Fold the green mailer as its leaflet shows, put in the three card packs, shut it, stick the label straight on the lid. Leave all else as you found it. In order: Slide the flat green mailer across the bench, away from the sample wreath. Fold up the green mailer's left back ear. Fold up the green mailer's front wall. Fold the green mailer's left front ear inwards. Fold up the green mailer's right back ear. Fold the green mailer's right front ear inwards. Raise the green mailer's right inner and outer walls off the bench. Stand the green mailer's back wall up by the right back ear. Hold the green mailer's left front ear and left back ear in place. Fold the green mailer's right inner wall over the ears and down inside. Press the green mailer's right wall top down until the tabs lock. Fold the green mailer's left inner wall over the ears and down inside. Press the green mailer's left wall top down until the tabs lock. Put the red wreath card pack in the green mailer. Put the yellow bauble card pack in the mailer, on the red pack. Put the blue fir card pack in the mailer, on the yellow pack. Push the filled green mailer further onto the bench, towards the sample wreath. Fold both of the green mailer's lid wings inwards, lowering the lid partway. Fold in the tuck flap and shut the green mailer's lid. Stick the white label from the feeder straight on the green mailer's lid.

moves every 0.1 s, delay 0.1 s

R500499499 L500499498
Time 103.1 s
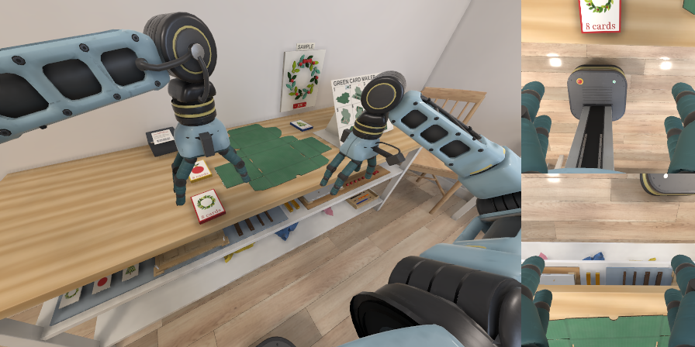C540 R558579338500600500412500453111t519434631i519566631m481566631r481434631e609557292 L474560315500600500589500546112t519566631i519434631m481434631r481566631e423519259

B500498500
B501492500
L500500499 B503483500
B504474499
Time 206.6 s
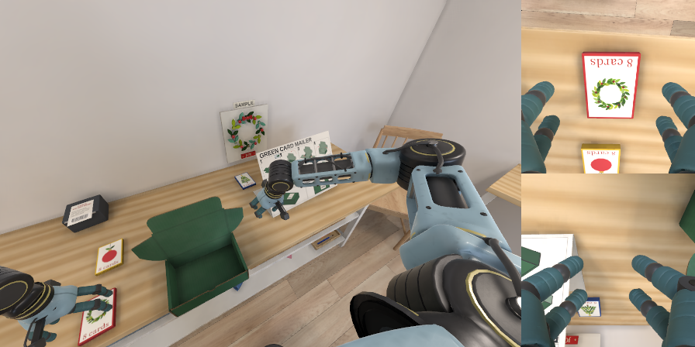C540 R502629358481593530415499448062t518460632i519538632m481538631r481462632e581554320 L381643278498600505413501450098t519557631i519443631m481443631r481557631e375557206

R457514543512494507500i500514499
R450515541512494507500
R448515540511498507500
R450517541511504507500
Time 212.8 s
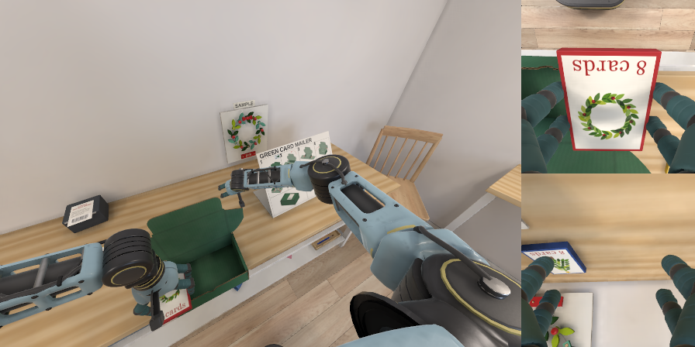C540 R467644394474577559409500459097t518443631i519557631m481557631r481443631e541569326 L444628288497600504411499454074t519545631i519455631m481455631r481545631e385553239

L527518547501501499500
L521525546
L514534538
L508542529
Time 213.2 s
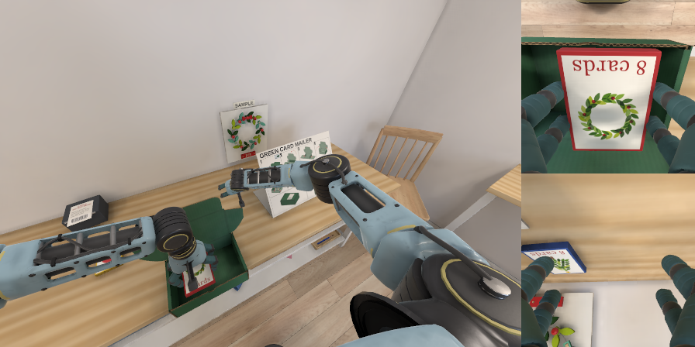C540 R467644394474577559409500459097t518443631i519557631m481557631r481443631e541568326 L453635304498600504411500455074t519545631i519455631m481455631r481545631e396556254

L502551518501501500500
L498555511e516528508
L497547505
L498534502
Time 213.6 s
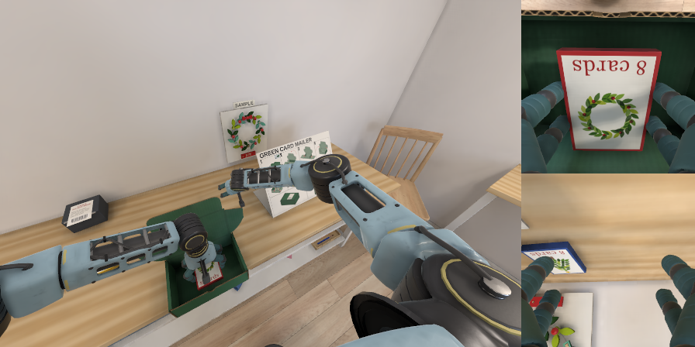C540 R467643394474577559409500459097t518443631i519557631m481557631r481443631e542568326 L455652311498600503410500456074t519545631i519455631m481455631r481545631e404566260

L499521500
L499513499t500491500i500513500m500513500r500487500
Lt500497500i500504500m500504500r500495500
L499502499501500500500t500501500i500499500m500499500r500501500
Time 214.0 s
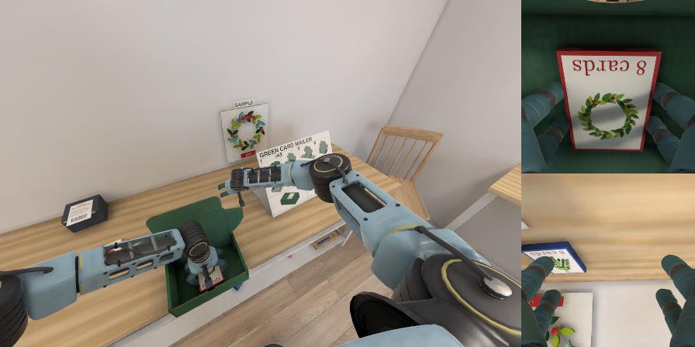C540 R467643394474576559409500459097t518443631i519557631m481557631r481443631e542568326 L454660311498600504410500456074t519545631i519455631m481455631r481545631e407570260

Lt500503500i500497500m500497500r500503500
L500500499t500505500i500496500m500496500r500505500
Lt500512500i500488500m500488500r500512500
Lt500510500i500490500m500490500r500510500
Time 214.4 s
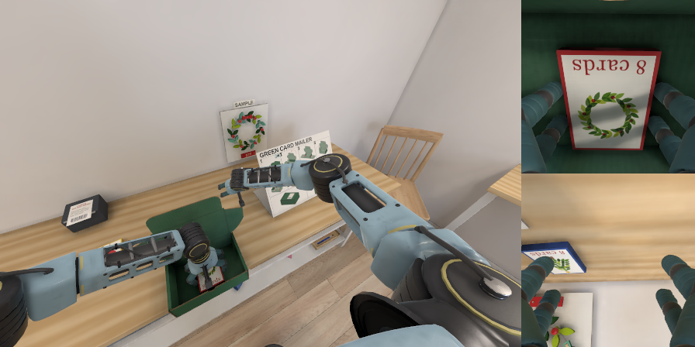C540 R467643394474577559409500459097t518443631i519557631m481557631r481443631e542568326 L454660311498600505410500456083t519550631i519451631m481451631r481549631e407571260

Lt500505500i500494500m500494500r500506500
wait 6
L499499498
hold
hold
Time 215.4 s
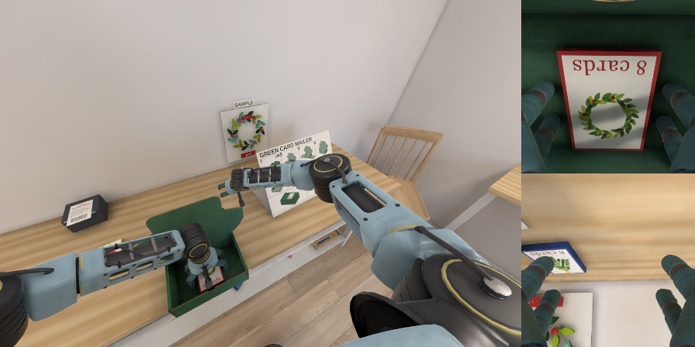C540 R467643394474577559409500459097t518443631i519557631m481557631r481443631e542568326 L454660311498600505410500456098t519557631i519443631m481443631r481557631e407571260

hold
L501478496
L501458494
L496448490501500501500
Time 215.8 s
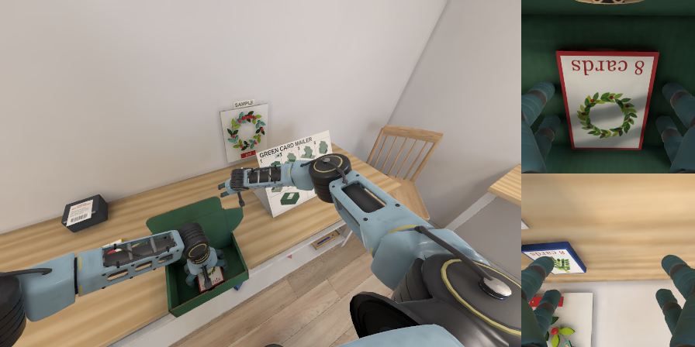C540 R467643394474577559409500459097t518443631i519557631m481557631r481443631e542568326 L454659311498600505410500456098t519557631i519443631m481443631r481557631e406570260

L488451487503499501500e478470487
L475457482506499503500
L463463477508499504500
L454472474510499506500
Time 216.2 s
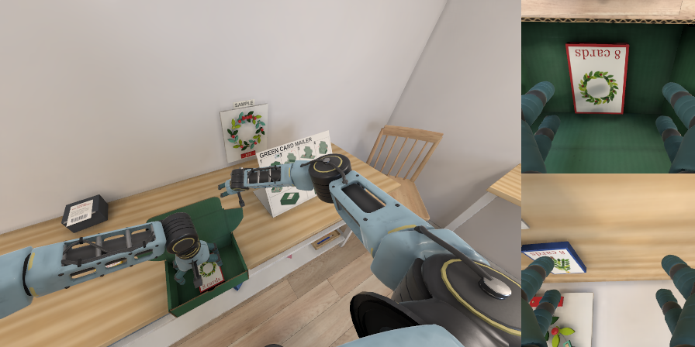C540 R467643394474577559409500459097t518443631i519557631m481557631r481443631e541568326 L450641307496600509410501455098t519557631i519443631m481443631r481557631e398560255

L449481474510499506500
L447490476510498506500
L445498479509498506500e473495451
L444505481509498506500e478497452
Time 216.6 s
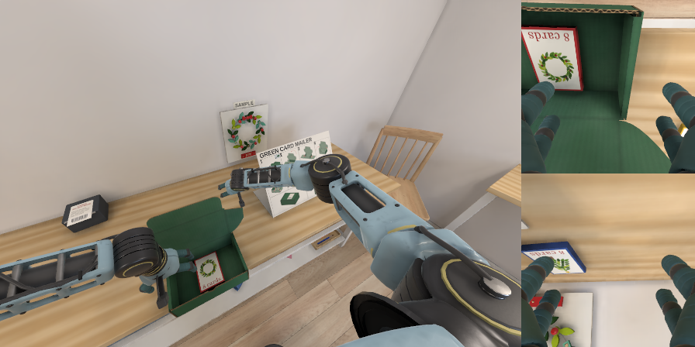C540 R467643394474576559409500459097t518443631i519557631m481557631r481443631e542568326 L433634299490597522411501454098t519557631i519443631m481443631r481557631e385554240

L443510482509499506500
L443512482509499506500
L443513483509499506500
L444511489509498506500
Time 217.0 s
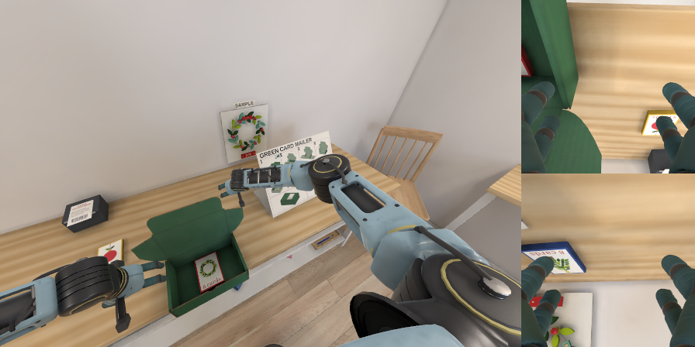C540 R467644394474577559409500459097t518443631i519557631m481557631r481443631e542568326 L412637293483593532412500453098t519557631i519443631m481443631r481557631e377554221

L445510497509498505500
L448506510509498506500
L450504520509498506500
L452501530509499506500e500500508
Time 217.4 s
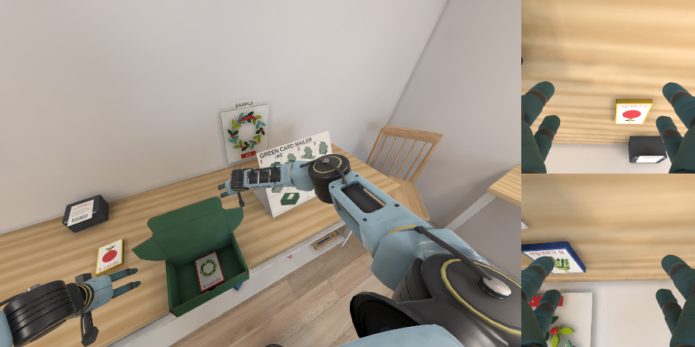C540 R467643394474576559409500459097t518443631i519557631m481557631r481443631e542568326 L392640293477588542413500451098t519557631i519443631m481443631r481557631e376557208

L453500535510499506500e501500516
L454498539510499506500
L457498537509498505500
L471497526507499503500
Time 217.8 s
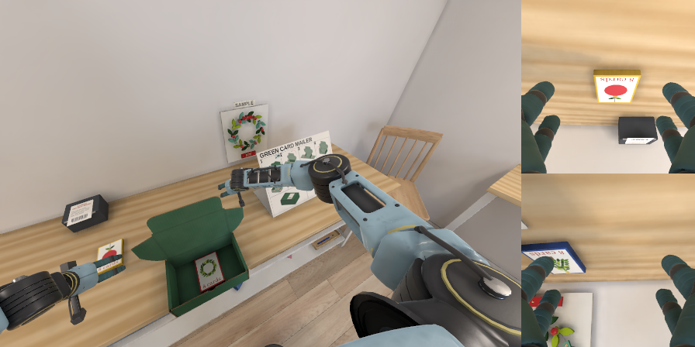C540 R467643394474577559409500459097t518443631i519557631m481557631r481443631e542568326 L375641304471581551413500450098t519557631i519443631m481443631r481557631e376557212

L487497513504499502500
L498498504
hold
hold
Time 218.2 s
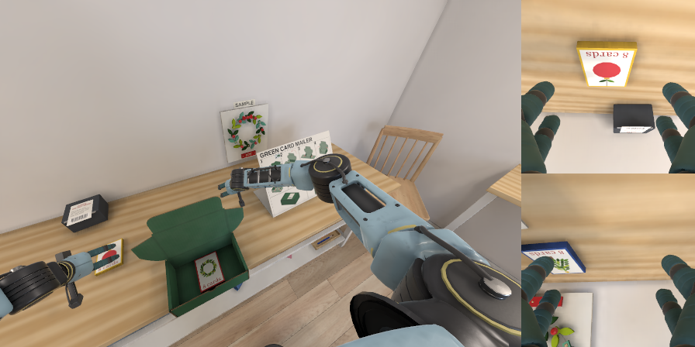C540 R467643394474577559409500459097t518443631i519557631m481557631r481443631e542568326 L367640311468577555414500449098t519557631i519443631m481443631r481557631e376558215

hold
hold
L502499500
hold
L502499500
